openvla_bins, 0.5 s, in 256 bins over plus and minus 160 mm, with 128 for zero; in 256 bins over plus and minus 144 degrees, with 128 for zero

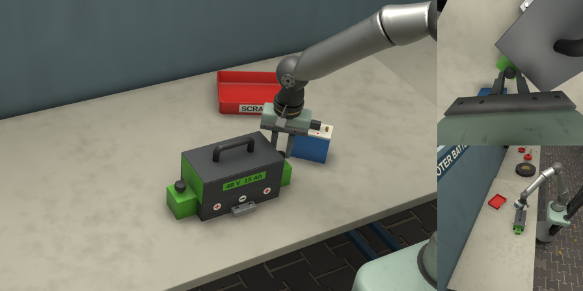R 149 14 1582, -7 77 63, -98 -17 11, 24. Camera 1918, 6 -78 -63

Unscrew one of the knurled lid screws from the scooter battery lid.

130 129 127 126 149 145 91
